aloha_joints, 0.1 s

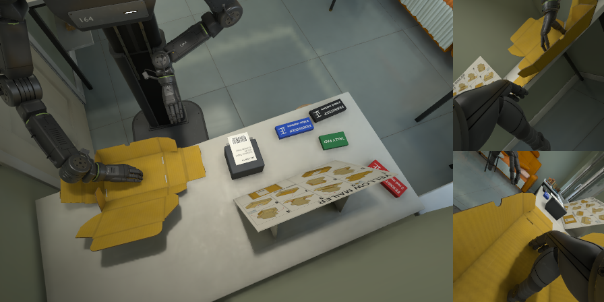R joints 16 27 -38 76 72 -61 -79, 412 -128 773, 2 3 -100, 1 100 3, 81, tips 13 -9 103, 18 89 104, 3 90 105, -11 90 102, -23 88 86. L joints -19 32 -70 107 -64 -67 97, 189 77 782, 26 0 -97, -97 0 -26, 81, tips 13 11 103, 18 -89 104, 4 -90 105, -11 -90 102, -24 -88 86. Torso joints 852. Base. Camera 792 156 1740, -37 9 -92, 23 97 0
[-0.340, 0.556, -1.214, 1.867, -1.120, -1.167, 1.685, 1.00, 0.013, 0.011, 0.103, 0.018, -0.089, 0.104, 0.004, -0.090, 0.105, -0.011, -0.090, 0.102, -0.024, -0.088, 0.086, 0.275, 0.478, -0.667, 1.324, 1.251, -1.063, -1.387, 1.00, 0.013, -0.009, 0.103, 0.018, 0.089, 0.104, 0.003, 0.090, 0.105, -0.011, 0.090, 0.102, -0.023, 0.088, 0.086, 0.852, 0.000, 0.000, 0.000]

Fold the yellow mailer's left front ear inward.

[-0.279, 0.599, -1.213, 2.016, -0.957, -1.139, 1.466, 1.00, 0.013, 0.011, 0.103, 0.018, -0.089, 0.104, 0.004, -0.090, 0.105, -0.011, -0.091, 0.102, -0.024, -0.089, 0.085, 0.283, 0.468, -0.684, 1.296, 1.224, -1.063, -1.380, 0.88, 0.014, -0.006, 0.103, 0.018, 0.089, 0.104, 0.005, 0.075, 0.108, -0.011, 0.091, 0.102, -0.023, 0.088, 0.086, 0.852, 0.000, 0.000, 0.000]
